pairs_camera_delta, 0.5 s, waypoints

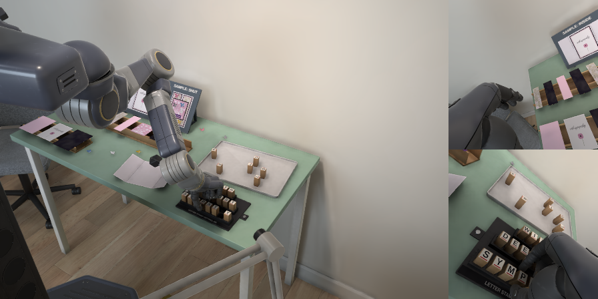R -60 155 1122, 0 82 57, 56 -47 68, 10, tips 15 29 124, 15 65 126, 7 43 67, -10 40 60, -22 40 54. L -680 -302 1274, 0 82 57, -30 54 -78, 96, tips 15 12 123, 21 -106 124, 4 -106 125, -13 -107 122, -28 -104 102. Base. Camera 801, 0 -82 -57

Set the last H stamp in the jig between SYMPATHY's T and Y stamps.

R: position x=+0 y=-32 z=-15 rotation rx=+0.0 ry=-2.0 rz=-1.5 grip=+1 thumb thumb_x=+0 thumb_y=-1 thumb_z=+0 index index_x=+0 index_y=+0 index_z=+0 middle middle_x=+0 middle_y=+0 middle_z=+6 ring ring_x=+0 ring_y=+0 ring_z=+4 little little_x=+0 little_y=-1 little_z=+5 | L: position x=+0 y=+0 z=+0 rotation rx=+0.1 ry=+0.0 rz=+0.0 | base forward=+0 left=+0 turn_left=+0.0
